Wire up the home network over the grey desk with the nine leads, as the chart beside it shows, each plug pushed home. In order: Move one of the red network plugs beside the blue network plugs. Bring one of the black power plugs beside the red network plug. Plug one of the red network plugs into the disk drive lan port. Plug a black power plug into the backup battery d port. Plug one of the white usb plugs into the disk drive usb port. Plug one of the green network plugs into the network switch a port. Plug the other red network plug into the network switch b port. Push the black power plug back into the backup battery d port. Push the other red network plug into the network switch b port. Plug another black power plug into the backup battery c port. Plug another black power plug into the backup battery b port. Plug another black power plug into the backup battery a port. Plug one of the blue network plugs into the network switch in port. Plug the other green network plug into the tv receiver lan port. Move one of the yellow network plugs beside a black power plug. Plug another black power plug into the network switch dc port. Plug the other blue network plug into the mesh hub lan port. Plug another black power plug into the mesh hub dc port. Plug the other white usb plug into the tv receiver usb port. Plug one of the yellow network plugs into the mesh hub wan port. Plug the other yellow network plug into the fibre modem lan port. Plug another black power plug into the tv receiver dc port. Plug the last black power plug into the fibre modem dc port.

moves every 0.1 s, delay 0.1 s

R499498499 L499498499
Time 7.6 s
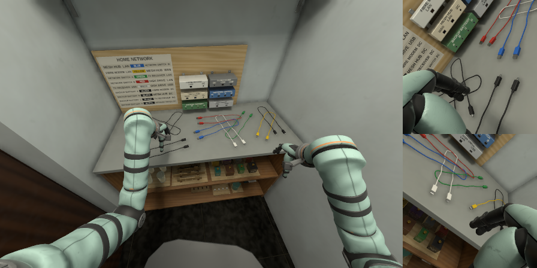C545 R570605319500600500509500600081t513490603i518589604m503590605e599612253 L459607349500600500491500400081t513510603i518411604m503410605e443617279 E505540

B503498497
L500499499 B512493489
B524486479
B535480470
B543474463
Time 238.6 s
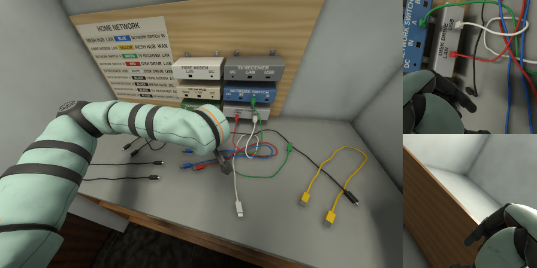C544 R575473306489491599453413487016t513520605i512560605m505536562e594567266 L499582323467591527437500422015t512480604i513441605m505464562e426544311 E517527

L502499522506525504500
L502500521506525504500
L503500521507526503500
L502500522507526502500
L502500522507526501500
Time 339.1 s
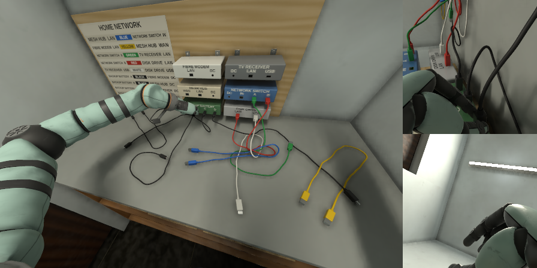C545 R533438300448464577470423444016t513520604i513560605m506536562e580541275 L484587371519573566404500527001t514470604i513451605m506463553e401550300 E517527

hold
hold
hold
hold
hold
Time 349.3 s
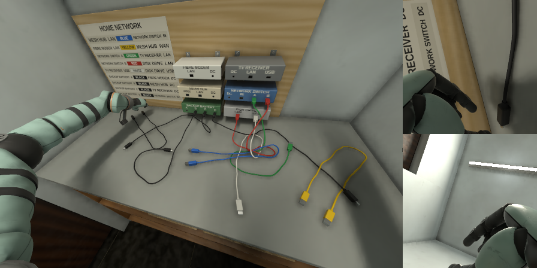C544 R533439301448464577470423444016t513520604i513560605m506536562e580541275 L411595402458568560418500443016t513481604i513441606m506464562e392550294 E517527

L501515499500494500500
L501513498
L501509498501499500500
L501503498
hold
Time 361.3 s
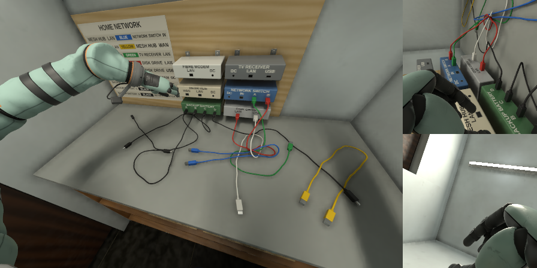C545 R533438300448464577470423444016t513520604i513560605m506536562e580541275 L468554356516575565403500524015t513480604i513441605m505464562e387533287 E517527

L489467458
L489472458
L490476462
L493482471
L496488481
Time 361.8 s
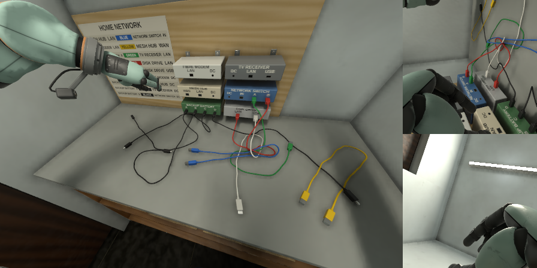C545 R533438301448464577470423444016t513520604i513560605m506536562e580541276 L462538335516574565403500524015t513480604i513441605m505464562e379525272 E517527

L498494490
hold
hold
hold
B500500501
B500500510
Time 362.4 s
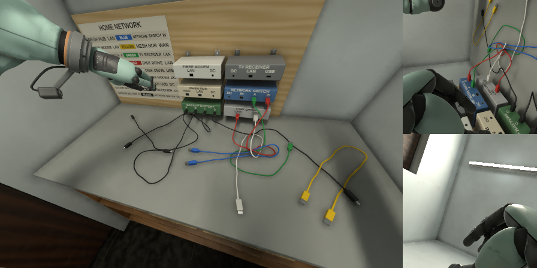C545 R533439301448464577470423444016t513520604i513560605m506536562e580541275 L461537332516575564403500524015t513480604i513441605m505464562e378524268 E517527

B500500527
L499498499 B501501543
L498498499500500499500 B501501553
B500501558
B500501554
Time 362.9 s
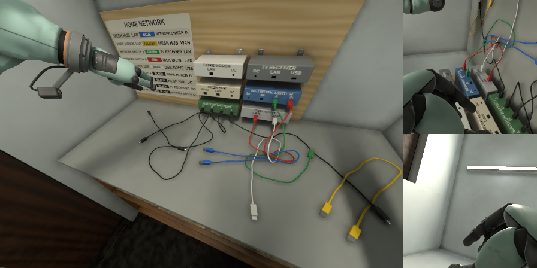C545 R533439301448464577470423444016t513520604i513560605m506536562e580541275 L461536332516575564403500524015t513480604i513441605m505464562e377524268 E517527

B501501544
B501501528
B500501511
hold
hold
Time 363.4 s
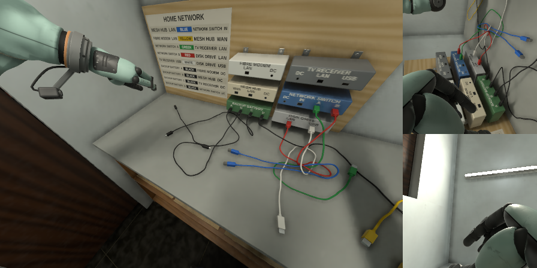C545 R533439301448464577470423444016t513520604i513560605m506536562e581541275 L461537332517575564403501524015t513480604i513441605m505464562e378524268 E517527

hold
hold
hold
hold
hold
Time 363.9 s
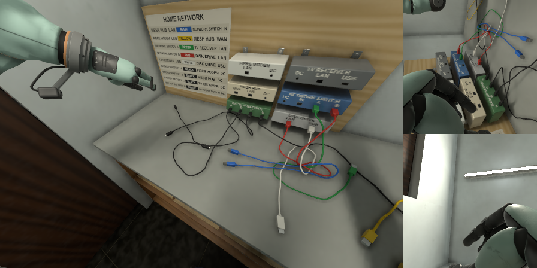C545 R533438301448464577470423444016t513520604i513560605m506536562e580541275 L461536332516575564403501524015t513480604i513441605m505464562e378524268 E517527

R500499498
R495503502499501497500
R484512511498503490500
R472525521497505482500e500500500
R462541529495506474500e500500500
R455557535495505466500e502499499
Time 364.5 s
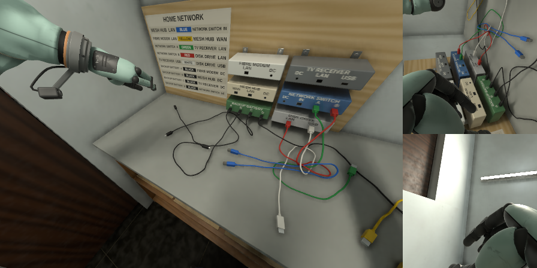C545 R526445307447474581456427448016t513520604i513560605m506536562e580541275 L461536332516575564403501524015t513480604i513441605m505464562e377524268 E517527

R454573536496502459500e502498499
R459589532497498454500e503497499
R469600526497492452500
R482605517497485452500
R496602506497478456500
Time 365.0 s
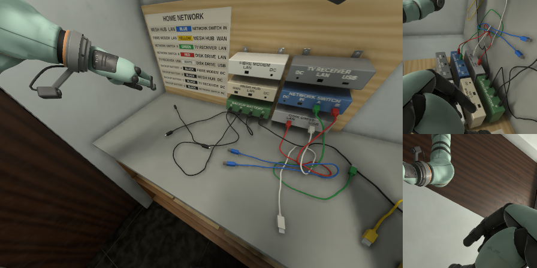C545 R502491325445521581417477450016t513520604i513560605m506536562e582540275 L461536332516575564403501524015t513480604i513441605m505464562e378524268 E517527

R507595496495473463500e505495497
R517582489492471472500e505493497
R523566485490471481500e503495498
R524551482489472489500e501496499
R524537483490476495500e501497499
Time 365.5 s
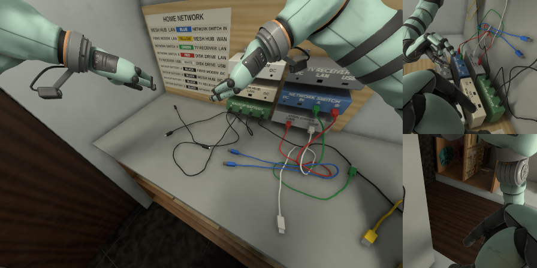C545 R507542323438563546451515414016t513520604i513560605m506536562e586539273 L461536332516575564403501524015t513480604i513441605m505464562e377524268 E517527

R521525485491481499500e500497499
R517516488492487501500e499498501
R512508492495492502500e499499501
R506503495497495501500e498500500
R502500497499498500500
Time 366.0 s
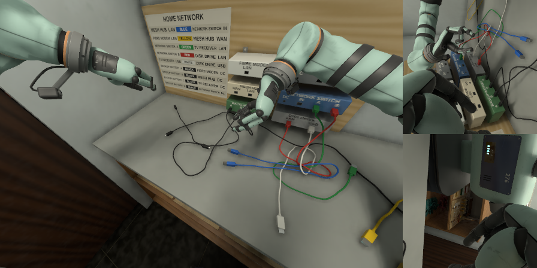C545 R517556315428568515481501402016t513520604i513560605m506536562e587538272 L461536332516575564403501524015t513480604i513441605m505464562e377524268 E517527

hold
hold
R500508498
R500519498
R501529498
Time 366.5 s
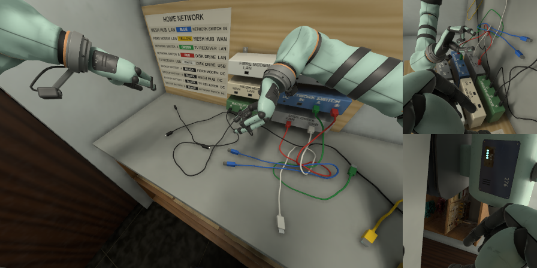C545 R517558315428568513483500402016t513520604i513560605m506536562e587539272 L461536332516575564403501524015t513480604i513441605m505464562e378524268 E517527

R501535499
R500538499
R500539498
R501538498
R501536498
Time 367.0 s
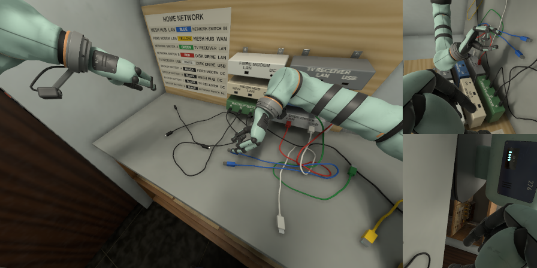C545 R517578315428568513483500402016t513520604i513560605m506536562e589550272 L461536332516575564403501524015t513480604i513441605m505464562e377524268 E517527

R501528498
R501519499
R501509499
hold
hold
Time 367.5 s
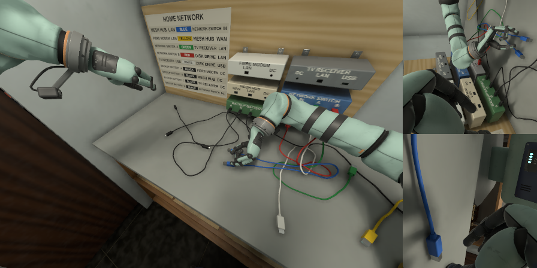C545 R517593315428568513483500402016t513520604i513560605m506536562e589557271 L461536332516575564403501524015t513480604i513441605m505464562e377524268 E517527

R500498498
R500499498
R501504498
R502510498
R502514498
R501514498
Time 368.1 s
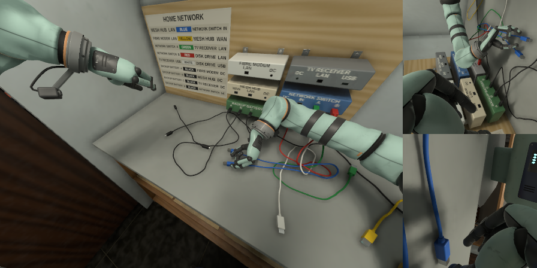C545 R517596315428568513483500402016t513520604i513560605m506536562e589559271 L461536332516575564403501524015t513480604i513441605m505464562e377524268 E517527

R501511498
R501508498
R500504498
hold
hold
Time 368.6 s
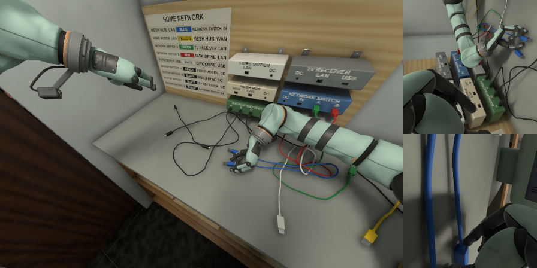C545 R517602314428568513483500402016t513520604i513560605m506536562e588562271 L461536332516575564403501524015t513480604i513441605m505464562e377524268 E517527

R501498499
Rt500501501i500497500
R501498499t500504501i500495500
R502498499t500504500
Rt500506500i500495500
Rt500505500i500495500
Ri500495500
